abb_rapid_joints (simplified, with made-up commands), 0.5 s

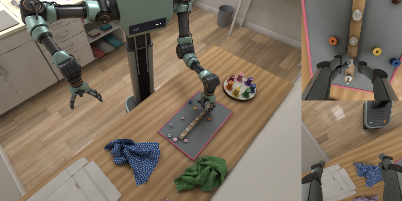R joints -19 110 112 -78 65 112, 415 -457 271, 0 0 -100, 0 100 0, 126, tips 0 -75 146, 12 74 147, -12 74 147. L joints 23 -4 77 -6 -95 31, 556 216 42, 7 4 -100, -86 -50 -9, 7, tips 0 12 145, 12 -12 146, -12 -14 147. Torso joints 808. Base. Camera 1097 -335 1056, -57 19 -80, 36 93 -3
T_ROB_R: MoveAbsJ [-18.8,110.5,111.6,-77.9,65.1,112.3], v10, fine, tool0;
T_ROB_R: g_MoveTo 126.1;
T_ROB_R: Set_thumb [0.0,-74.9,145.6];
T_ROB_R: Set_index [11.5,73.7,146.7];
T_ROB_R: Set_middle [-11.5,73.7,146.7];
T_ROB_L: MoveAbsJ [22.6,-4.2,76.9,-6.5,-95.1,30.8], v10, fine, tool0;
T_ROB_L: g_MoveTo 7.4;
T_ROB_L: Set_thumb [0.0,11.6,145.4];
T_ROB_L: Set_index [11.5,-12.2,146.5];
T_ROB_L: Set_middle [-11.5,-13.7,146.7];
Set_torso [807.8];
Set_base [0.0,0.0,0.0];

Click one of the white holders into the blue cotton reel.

T_ROB_R: MoveAbsJ [-18.6,110.3,111.6,-78.0,65.3,112.3], v10, fine, tool0;
T_ROB_L: MoveAbsJ [22.7,-4.3,78.2,-6.4,-96.9,30.6], v20, fine, tool0;
T_ROB_L: g_MoveTo 0.0;
T_ROB_L: Set_thumb [0.0,1.6,141.2];
T_ROB_L: Set_index [11.5,-4.4,143.4];
T_ROB_L: Set_middle [-11.5,-5.3,143.5];
Set_base [-0.1,0.1,0.0];
